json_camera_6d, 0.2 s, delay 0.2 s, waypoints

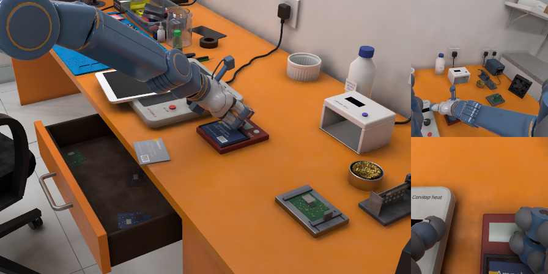R 58 -71 1097, 60 24 76, 52 61 -60, 61, tips 0 -42 112, 15 41 114, -13 41 113. L -243 -365 844, 99 12 -2, -5 24 -97, 115, tips 0 72 116, 15 -71 117, -15 -71 117. Camera 1321, 2 -85 -53
{"right": {"position": [0.058, -0.071, 1.097], "rotation": [0.614, -0.751, -0.243, 0.516, 0.615, -0.596], "gripper": 0.061, "thumb": [0.000, -0.042, 0.112], "index": [0.015, 0.041, 0.114], "middle": [-0.013, 0.041, 0.113]}, "left": {"position": [-0.243, -0.365, 0.844], "rotation": [0.117, -0.964, -0.240, -0.046, 0.236, -0.971], "gripper": 0.115, "thumb": [0.000, 0.072, 0.116], "index": [0.015, -0.071, 0.117], "middle": [-0.015, -0.071, 0.117]}}

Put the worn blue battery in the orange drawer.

{"right": {"position": [0.018, -0.059, 1.076], "rotation": [0.616, -0.749, -0.244, 0.513, 0.617, -0.597], "gripper": 0.061, "thumb": [0.000, -0.042, 0.112], "index": [0.015, 0.041, 0.113], "middle": [-0.017, 0.042, 0.114]}, "left": {"position": [-0.243, -0.365, 0.844], "rotation": [0.116, -0.964, -0.240, -0.047, 0.236, -0.971], "gripper": 0.115, "thumb": [0.000, 0.072, 0.116], "index": [0.015, -0.071, 0.117], "middle": [-0.015, -0.071, 0.117]}}
